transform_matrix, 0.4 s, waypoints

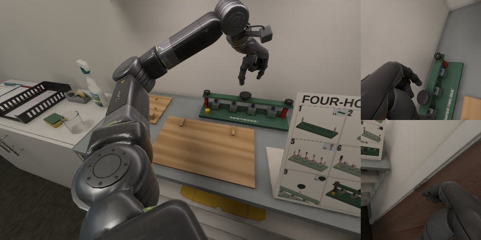R 348 -363 311, 0 0 -100, 100 0 0, 96, tips 15 -12 123, 21 106 124, 4 106 125, -13 107 122, -28 104 102. L 503 416 224, 1 0 -100, -100 4 -1, 38, tips 15 -10 124, 15 -84 126, 6 -43 74, -10 -40 66, -22 -39 59. Base. Head 62 39. Camera 72 76 494, 31 69 -66, 88 -47 -7
right matrix: 0.000 1.000 -0.001 0.348 1.000 0.000 0.001 -0.363 0.001 -0.001 -1.000 0.311; gripper: 0.096; thumb: 0.015 -0.012 0.123; index: 0.021 0.106 0.124; middle: 0.004 0.106 0.125; ring: -0.013 0.107 0.122; little: -0.028 0.104 0.102
left matrix: -0.039 -0.999 0.012 0.503 -0.999 0.040 0.005 0.416 -0.005 -0.012 -1.000 0.224; gripper: 0.038; thumb: 0.015 -0.010 0.124; index: 0.015 -0.084 0.126; middle: 0.006 -0.043 0.074; ring: -0.010 -0.040 0.066; little: -0.022 -0.039 0.059
base: 0.000 0.000 0.000
head: 1.085 0.684

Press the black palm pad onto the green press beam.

done
